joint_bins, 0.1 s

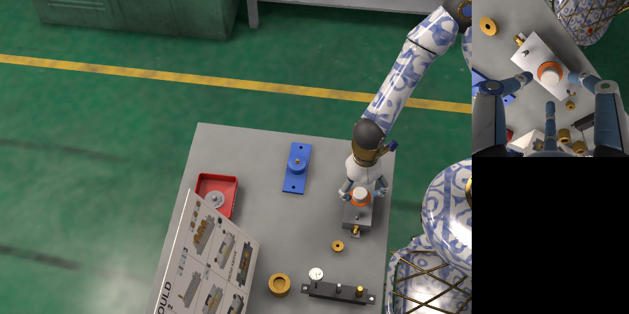R joints 59 48 67 135 -68 47 -49, 380 -16 95, 0 0 -100, -28 96 0, 64, tips 0 -40 146, 35 20 146, -35 20 146. Torso joints 582. Base. Camera 417 793 1558, 17 -50 -85, -98 -19 -9

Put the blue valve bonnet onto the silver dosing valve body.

129 128 129 128 129 129 128 115 128 128 128 128 128 128 128 128 128 129 128 128 128
